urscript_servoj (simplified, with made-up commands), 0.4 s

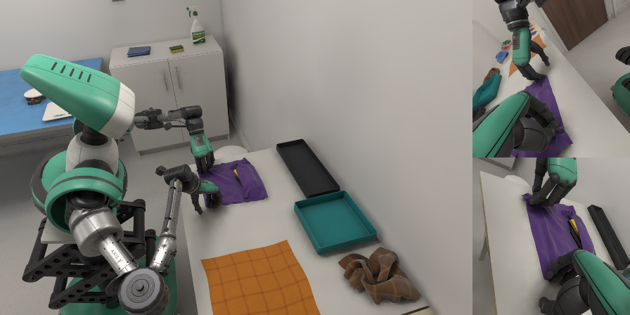R joints 85 65 -63 143 66 -79 32, 419 -122 19, -3 -17 -99, 74 66 -14, 32, tips 15 23 124, 21 71 126, 4 70 125, -13 71 122, -28 73 109. L joints 63 48 -38 127 88 -82 -23, 435 77 29, 0 -1 -100, -7 100 -2, 0, tips 15 -52 119, 21 -55 125, 4 -51 123, -13 -51 122, -27 -53 110. Torso joints 88. Base. Camera 399 -846 802, 15 77 -63, 97 -24 -5
right: servoj([1.4901, 1.1339, -1.0983, 2.5028, 1.1571, -1.3771, 0.5552])
right: rq_move(170)
right: set_thumb([0.015, 0.023, 0.124])
right: set_index([0.021, 0.071, 0.126])
right: set_middle([0.004, 0.070, 0.125])
right: set_ring([-0.013, 0.071, 0.122])
right: set_little([-0.028, 0.073, 0.109])
left: servoj([1.1073, 0.8449, -0.6597, 2.2081, 1.5304, -1.4314, -0.4063])
left: rq_move(255)
left: set_thumb([0.015, -0.052, 0.119])
left: set_index([0.021, -0.055, 0.125])
left: set_middle([0.004, -0.051, 0.123])
left: set_ring([-0.013, -0.051, 0.122])
left: set_little([-0.027, -0.053, 0.110])
set_torso([0.088])
set_base([0.000, 0.000, 0.0000])

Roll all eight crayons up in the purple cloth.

right: servoj([1.4878, 1.1613, -1.0348, 2.4359, 1.3653, -1.2574, 0.2575])
right: rq_move(171)
right: set_thumb([0.015, 0.024, 0.124])
right: set_index([0.022, 0.070, 0.126])
left: servoj([1.1069, 0.8448, -0.6600, 2.2068, 1.5304, -1.4313, -0.4075])
left: set_thumb([0.018, -0.064, 0.113])
left: set_index([0.020, -0.042, 0.120])
left: set_middle([0.004, -0.048, 0.121])
set_base([0.000, 0.000, -0.0001])
